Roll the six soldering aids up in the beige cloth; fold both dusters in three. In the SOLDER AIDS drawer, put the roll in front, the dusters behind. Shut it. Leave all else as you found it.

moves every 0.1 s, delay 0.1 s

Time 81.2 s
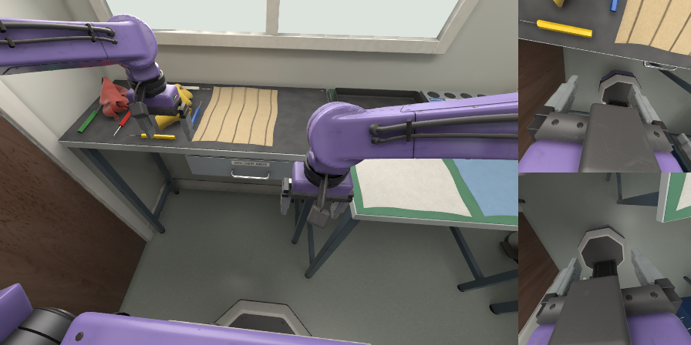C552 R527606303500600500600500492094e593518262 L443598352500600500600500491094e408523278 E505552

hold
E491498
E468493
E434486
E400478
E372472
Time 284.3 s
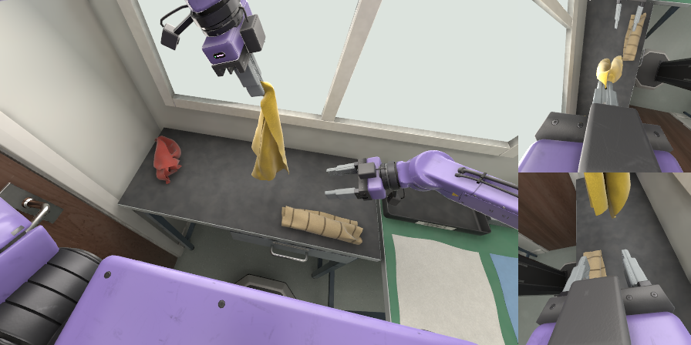C557 R547631320420558517521500598061e632569244 L500569336536593508479517404002e410519284 E512558

hold
hold
hold
hold
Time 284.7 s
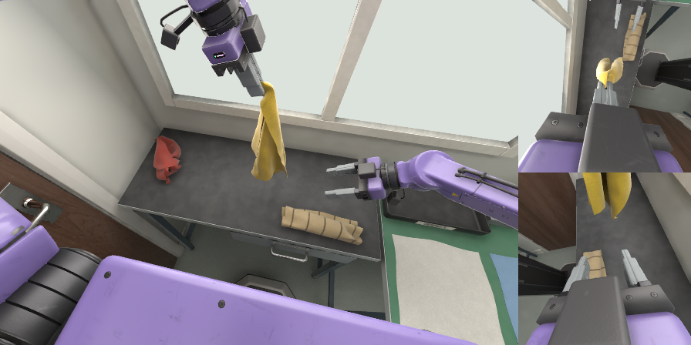C557 R547631320420558517521500598061e632569244 L500569336536593508479517404002e410519284 E512558

hold
hold
hold
hold
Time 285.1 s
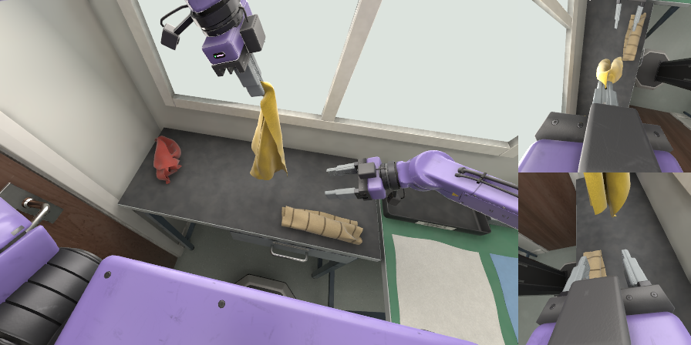C557 R547631320420558517521500598061e632569244 L500569336536593508479517404002e410519284 E512558

hold
hold
hold
hold
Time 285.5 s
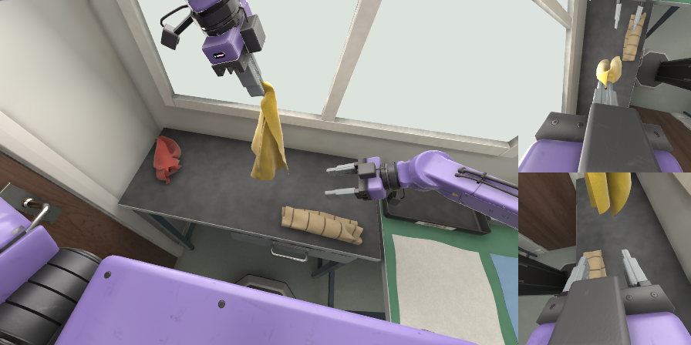C557 R547631320420558517521500598061e632569244 L500569336536593508479517404002e410519284 E512558

hold
hold
hold
hold
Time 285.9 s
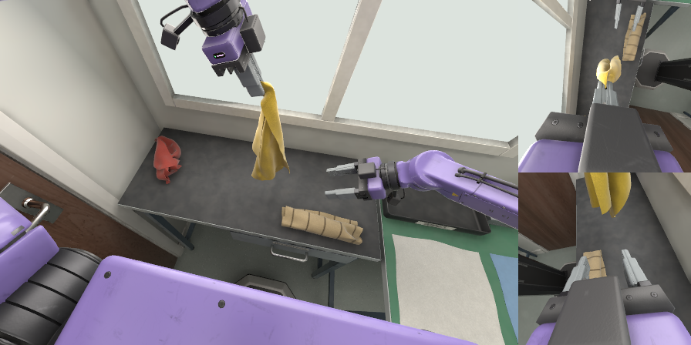C557 R547631320420558517521500598061e632569244 L500569336536593508479517404002e410519284 E512558

hold
hold
hold
hold
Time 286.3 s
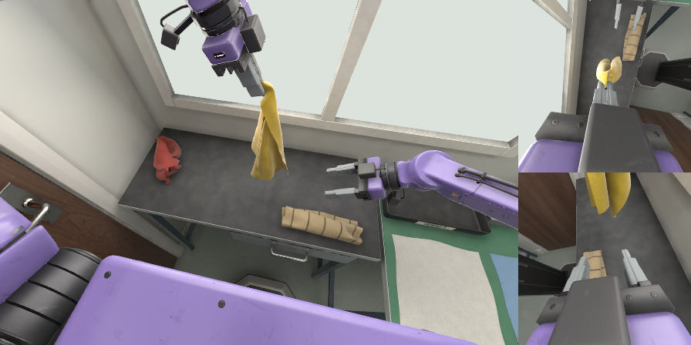C557 R547631320420558517521500598061e632569244 L500569336536593508479517404002e410519284 E512558

hold
hold
hold
hold
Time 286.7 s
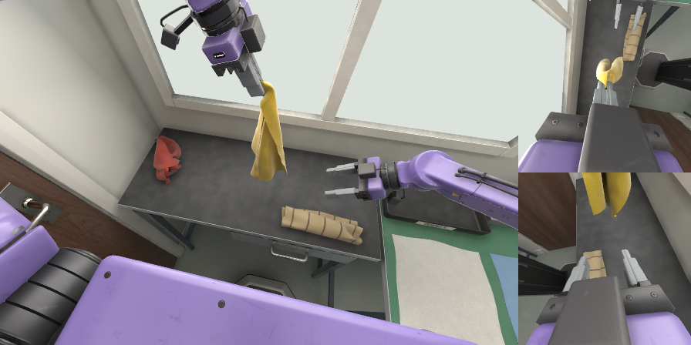C557 R547631320420558517521500598061e632569244 L500569336536593508479517404002e410519284 E512558

hold
hold
hold
hold
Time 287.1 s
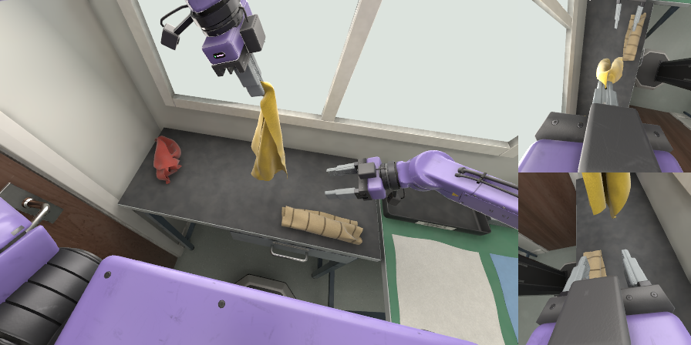C557 R547631320420558517521500598061e632569244 L500569336536593508479517404002e410519284 E512558

hold
hold
hold
hold
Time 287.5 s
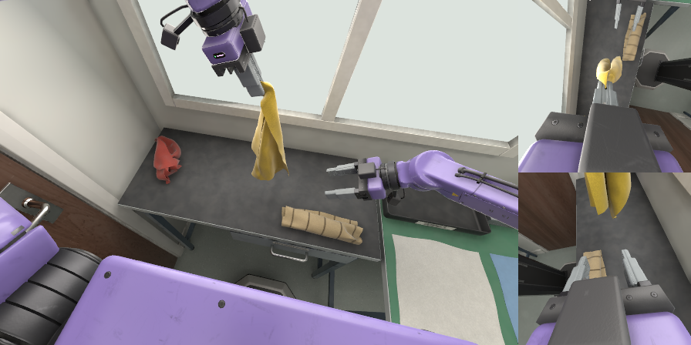C557 R547631320420558517521500598061e632569244 L500569336536593508479517404002e410519284 E512558

hold
hold
hold
hold
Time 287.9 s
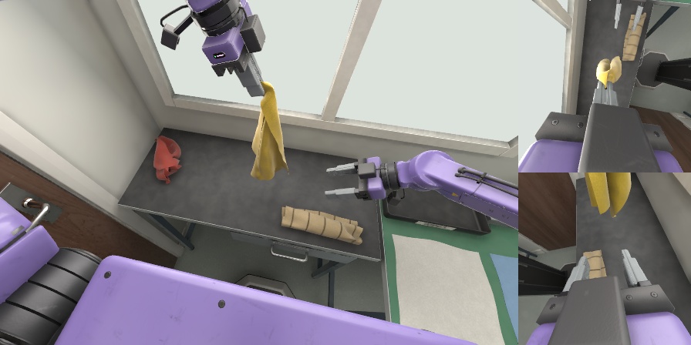C557 R547631320420558517521500598061e632569244 L500569336536593508479517404002e410519284 E512558

hold
R494498499501507504494
R489497497503513506489
R484495496504519509500
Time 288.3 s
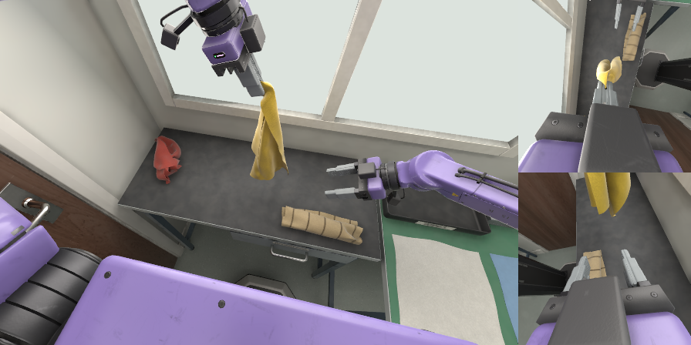C557 R546631320420555522526500597050e633570242 L500569335536593508479517404002e410519283 E512558

R483494496505521509495
R483493496505522510500
R483493496505522510495
R483494497505522510500
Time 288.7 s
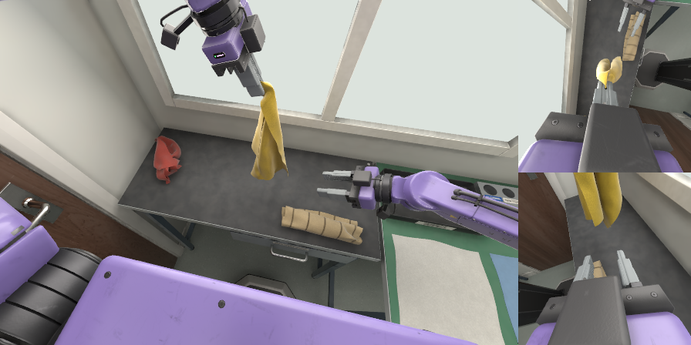C557 R541630319422547540545499589040e634572237 L500569336536593508479517404002e410519284 E512558

R482493498505521510500
R480493501505521509500
R477493503505520507497e492489532
R475494506505520506500
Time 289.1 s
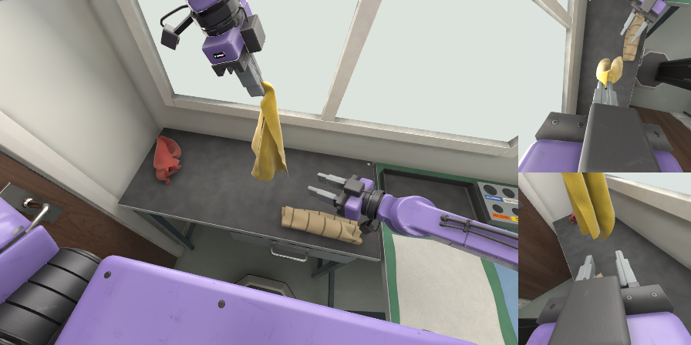C557 R535627319429536560565500576037e634571240 L500569336536593508479517404002e410519284 E512558

R475495507505519505500
R475495508505519504500
R476495507505518504500
R482496505504513503500
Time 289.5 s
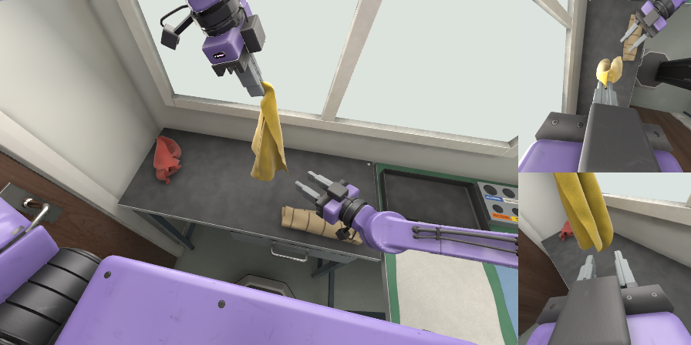C557 R527626321441529575579500562037e628569256 L500569335536593508479517404002e411519284 E512558

hold
hold
hold
hold
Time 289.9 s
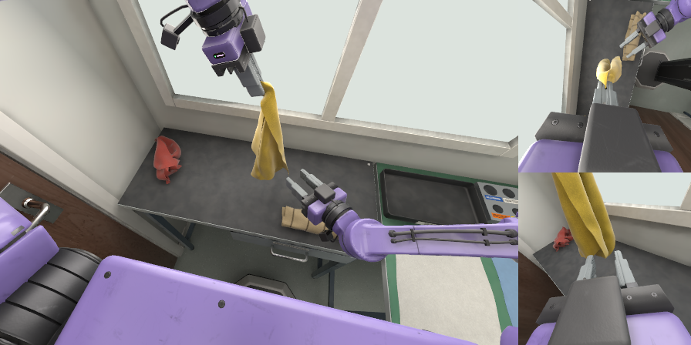C557 R524625322447526581584500554037e625571261 L500569335537593508479517404002e411519284 E512558

hold
R497502505
R494503511500501500497
R491505516
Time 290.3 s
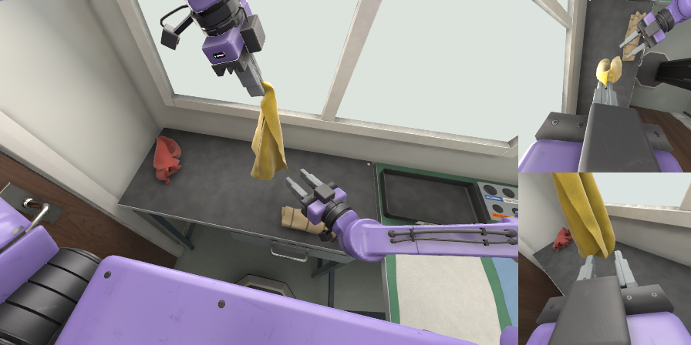C557 R524625322447526581584500554037e624571263 L500569336536593508479517404002e410519284 E512558

R490505517
R489505518
R490504517
R490505517
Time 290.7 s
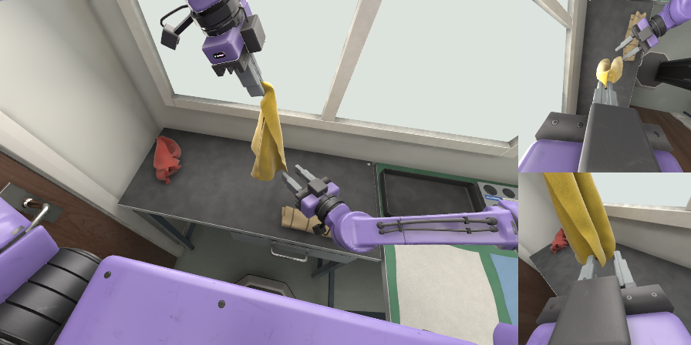C557 R520627328448526582584500554034e620571269 L500569335536593508479517404002e411519284 E512558

R491504517
R493503512
hold
hold
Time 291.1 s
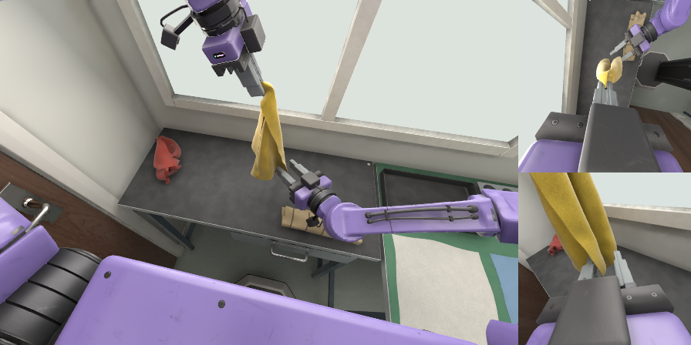C557 R518628333448526582584500554034e617571272 L500569335536593508479517404002e411519284 E512558

R500500500500500499488
R500500500
hold
R500500500500500500500
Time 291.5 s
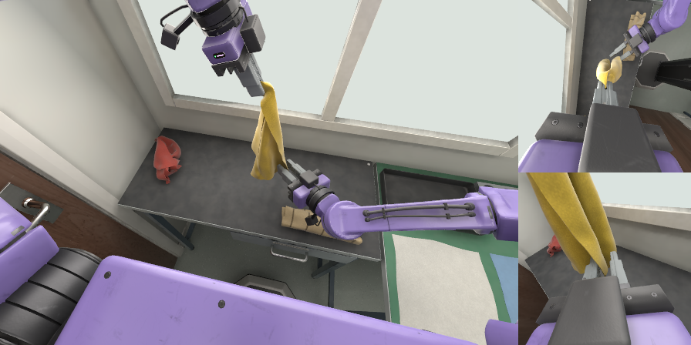C557 R517628333448526582584500554022e616571273 L500569336536593508479517404002e410519284 E512558

R500500500
R500500500500500500491
hold
hold
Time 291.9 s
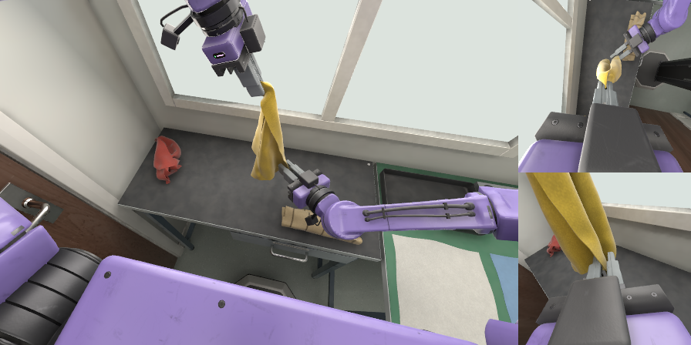C557 R517628333448526582584500554013e616571273 L500569336536593508479517404002e410519284 E512558

hold
R500500500500500500493
R500500499500500500493
hold
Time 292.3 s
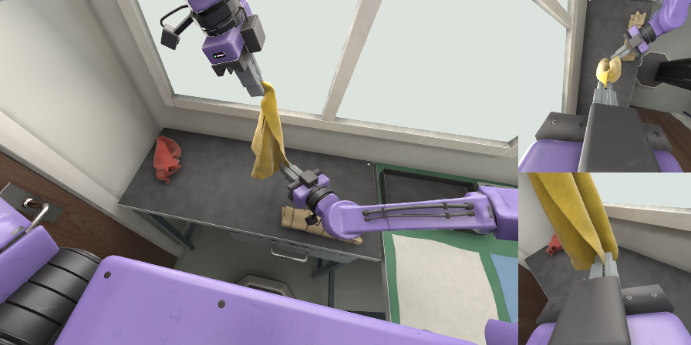C557 R517628333448526582584500554006e616571273 L500569336536593508479517404002e410519284 E512558

hold
hold
hold
hold
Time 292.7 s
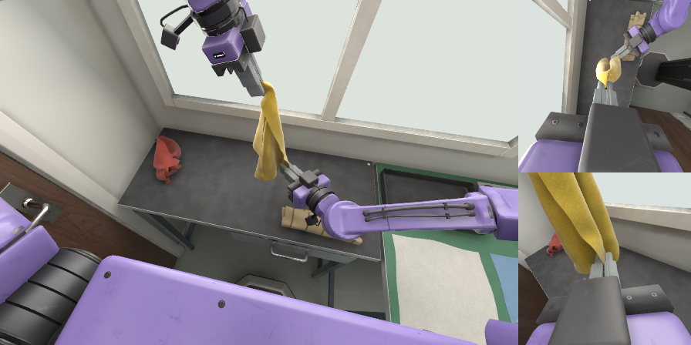C557 R517628333448526581584500554006e616571273 L500569336536593508479517404002e410519284 E512558

hold
hold
hold
hold
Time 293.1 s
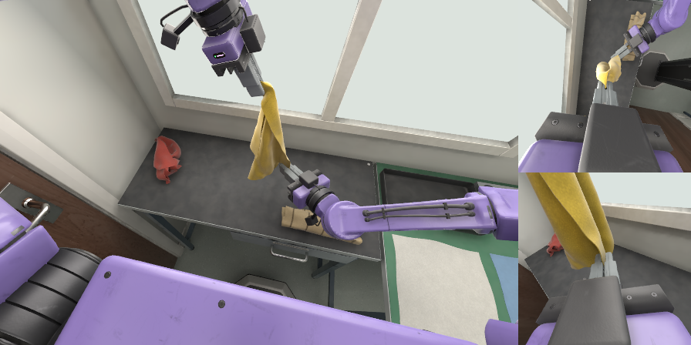C557 R517628333448526582584500554006e616571273 L500569336536593508479517404002e410519284 E512558

hold
hold
hold
hold
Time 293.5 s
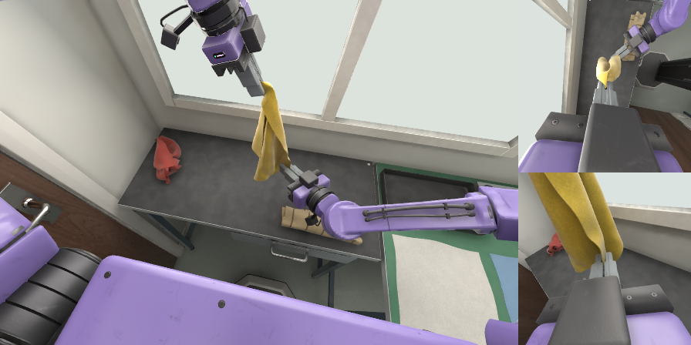C557 R517628333448526582584500554006e616571273 L500569336536593508479517404002e411519284 E512558

hold
hold
hold
hold
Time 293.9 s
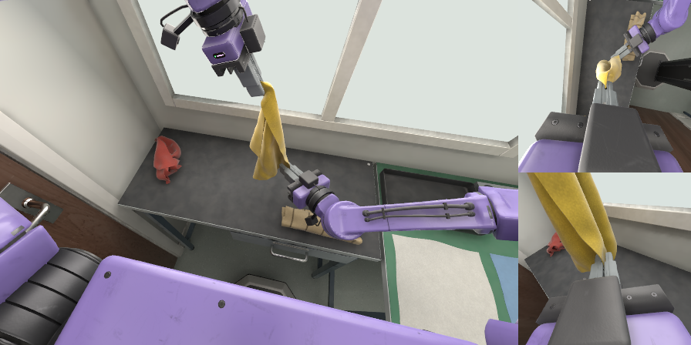C557 R517628333448526582584500554006e616571273 L500569336536593508479517404002e410519284 E512558

hold
hold
R500500500500500500490
hold
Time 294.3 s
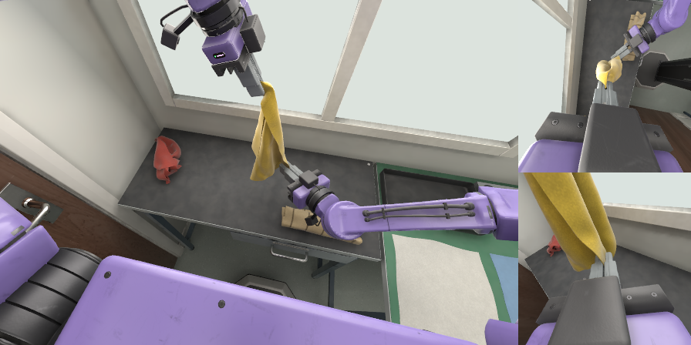C557 R517628333448526581584500554006e616571273 L500569336536593508479517404002e411519284 E512558

hold
hold
hold
hold
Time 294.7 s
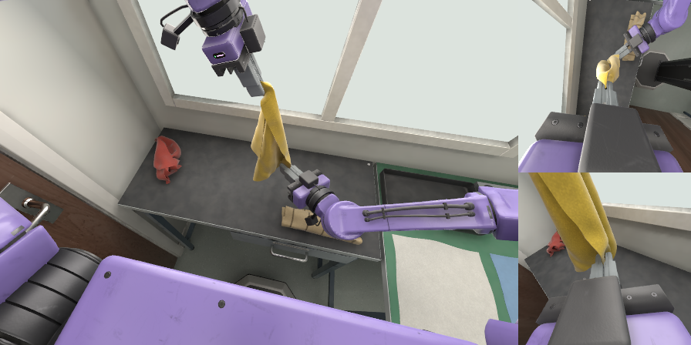C557 R517628333448526581584500554005e616571273 L500569336536593508479517404002e411519284 E512558

hold
hold
hold
hold
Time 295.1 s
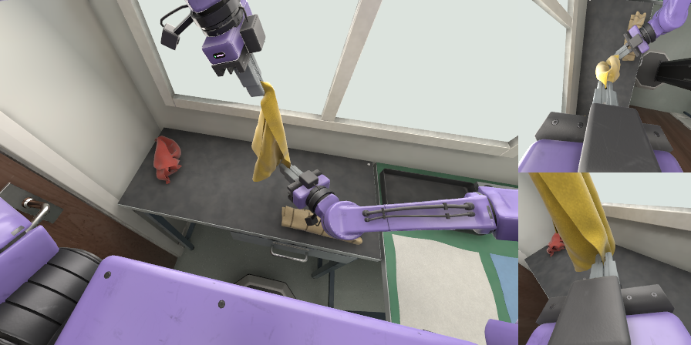C557 R517628333448526582584500554005e616571273 L500569336536593508479517404002e411519284 E512558

hold
hold
hold
hold
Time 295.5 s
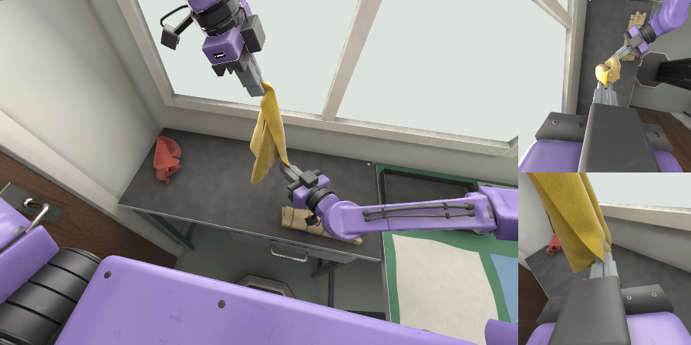C557 R517628333448526582584500554005e616571273 L500569336536593508479517404002e411519284 E512558

hold
hold
R501495502498496497500 L493502503501500501500
R502490503496492494500 L486504507502499502500
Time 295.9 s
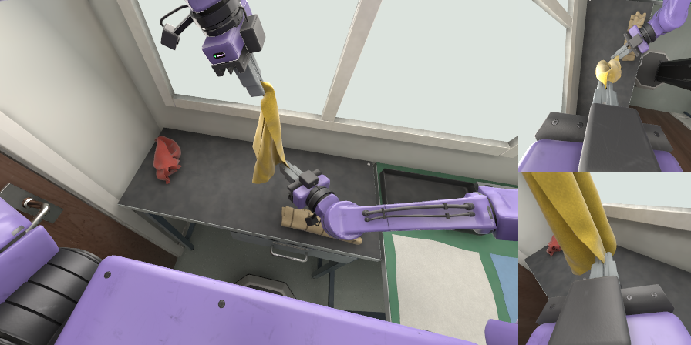C557 R517628333447527580583499555005e616571273 L499569336536593509479517404002e410519284 E512558

R504486505494489491500 L480505510502499503500
R504485504493488490500 L478506511502499504500
R504484504493487489500 L478506511502499504500
R503485504492486489500 L478506512502499504500
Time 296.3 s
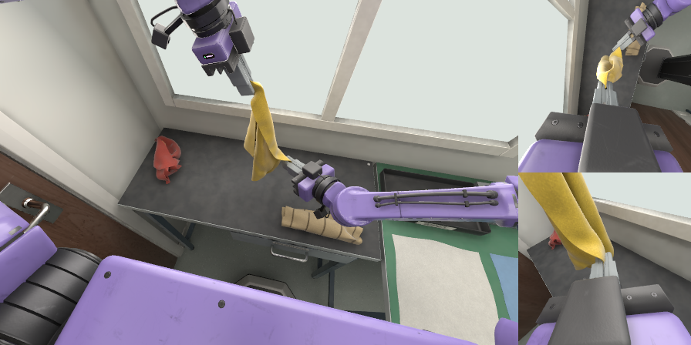C557 R519624334442537573577495564005e618559269 L493571339533594511480518404002e408520283 E512558

R505485505493487489500 L479506511502499504500e489509503
R505485505493487489500 L478506512502500504500e487513506
R505485504494487489500 L478507512502500504500e487513505
R504484505493487489500 L478507512502499504500e489510502
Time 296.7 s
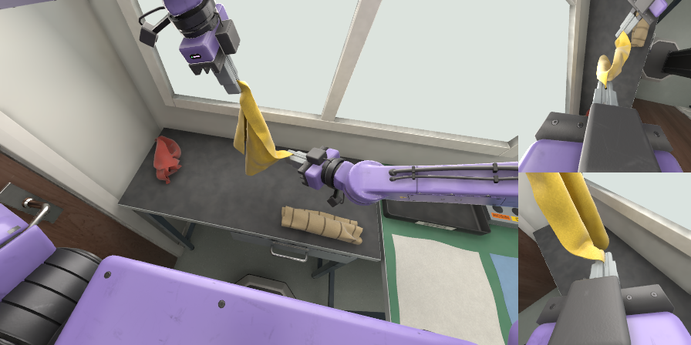C557 R520619336437550559564491576005e614546266 L486573343529595513479519404002e404523284 E512558

R504484505493488489500 L478507511502499504500
R503484503493487489500 L479508511503499504500
R503481505495489488500 L479510512503499505500
R502479507497491486500 L478512513503499505500
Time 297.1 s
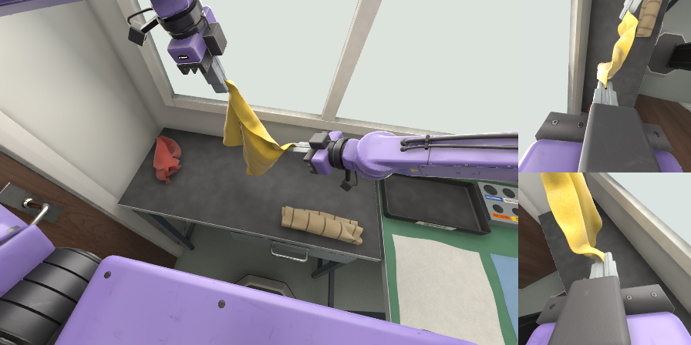C557 R521614337436560548554490584005e607533264 L480576346525596516480521404002e401525284 E512558

R501477509498492485500 L478514514503499505500
R500477510498492485500 L478516514503499505500
R499476510499492485500 L479517514503499506500
R499476510499492485500 L480517514503498506500
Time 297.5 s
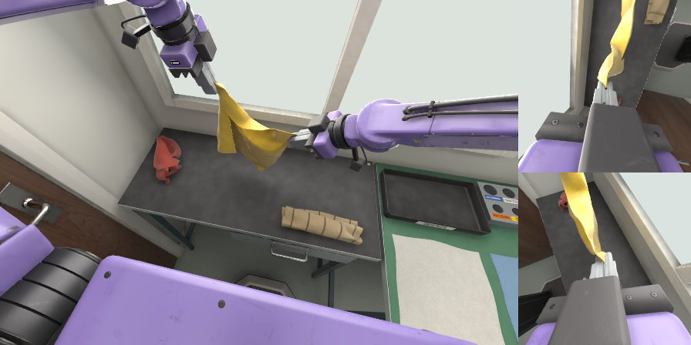C557 R521607340443571542544483588005e595521262 L473580351519596519480523405002e400526284 E512558

R499477509499492485500 L480517514503498506500
R500476510499492485500e461479493 L480516514503498506500
R499476509498492485500e463482494 L479517514503499506500
R499476510498492485500 L479516513504499506500
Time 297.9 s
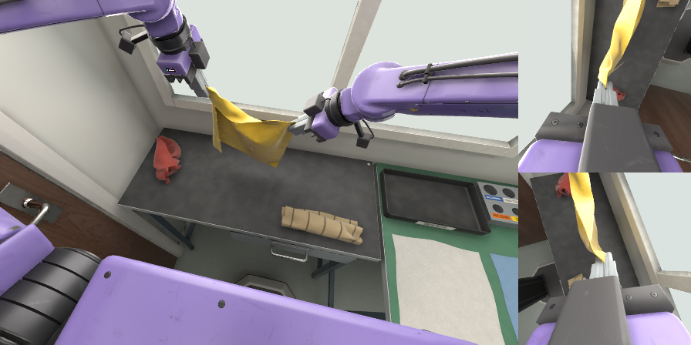C557 R521598343453581536532477592005e583514259 L465586356512597522480524405002e399528285 E512558

R499476509499492485500 L479517513504499506500
R499477509499493486500 L481516513503499505500
R500483507500495490500 L487511510502499504500
hold
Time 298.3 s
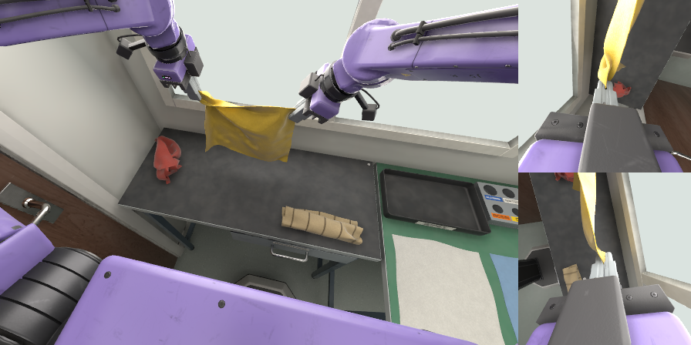C557 R521592346462587532522474594005e574511258 L460591359507597525480525405002e398529285 E512558

hold
L500500500
hold
hold
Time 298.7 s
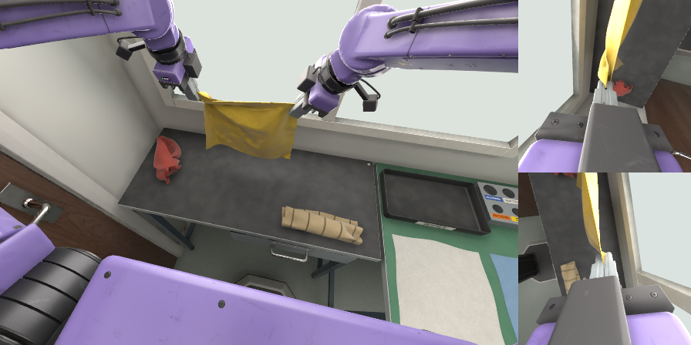C557 R521591346463587532521474594005e573511258 L459591359505597525480526406002e398529285 E512558

hold
hold
hold
hold
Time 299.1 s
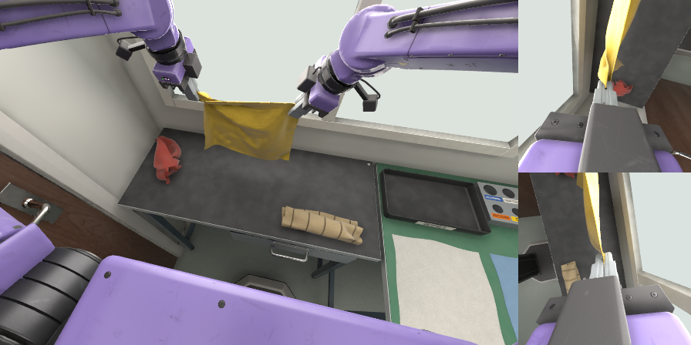C557 R521592346463588531520475595005e573511259 L459591359506597525480526406002e399529285 E512558

hold
hold
hold
hold
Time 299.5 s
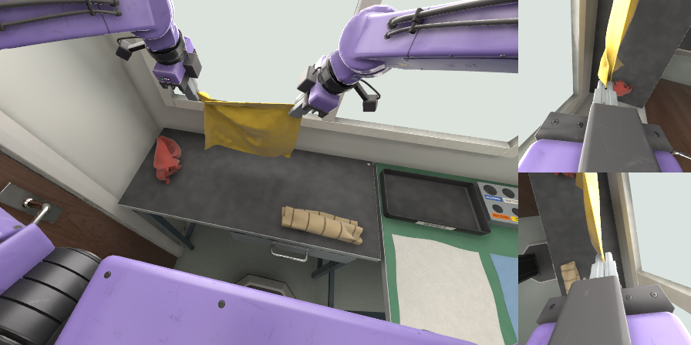C557 R521591346463587532521474594005e573511258 L459591359506597525480526406002e398529285 E512558

hold
hold
hold
hold
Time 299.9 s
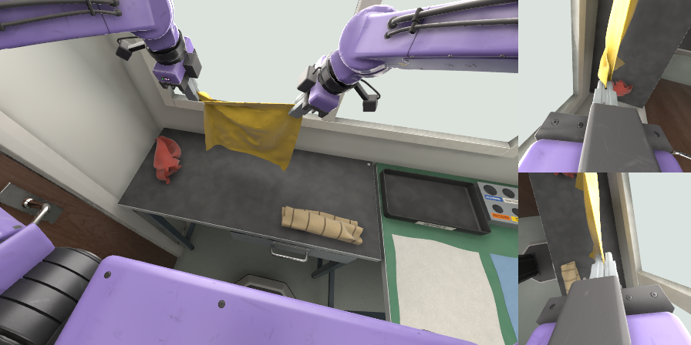C557 R521591346463587532521474594005e573511258 L459591359506597525480526406002e399529285 E512558

hold
hold
hold
hold
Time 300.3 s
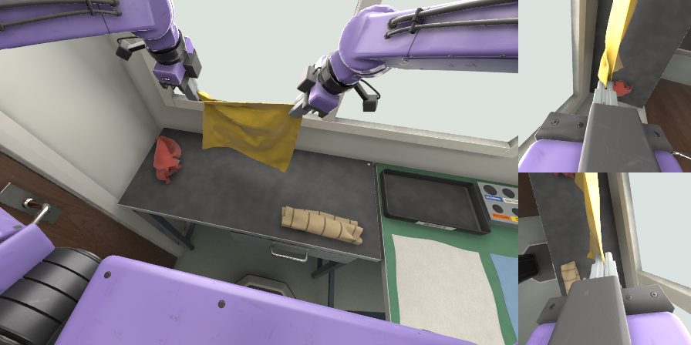C557 R521591346463587532521474594005e573511258 L459591359506597525480526406002e399529285 E512558

hold
hold
hold
hold
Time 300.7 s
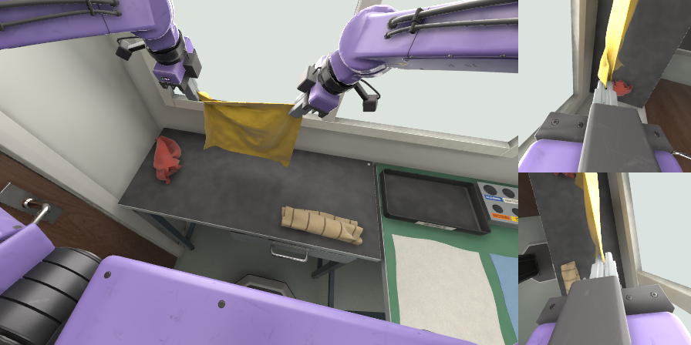C557 R521591346463587532521474594005e573511258 L459591359506597525480526406002e399529285 E512558

hold
hold
hold
hold
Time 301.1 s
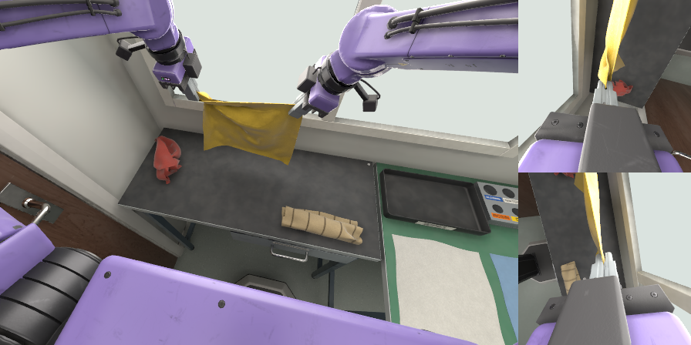C557 R521591346463587532521474594005e573511258 L459591359506597525480526406002e399529285 E512558

hold
hold
hold
hold
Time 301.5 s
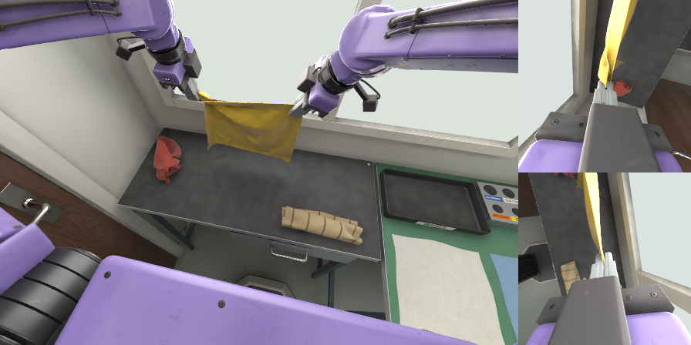C557 R521591346463587532521474594005e573511258 L459591359506597525480526406002e399529285 E512558

hold
hold
hold
hold
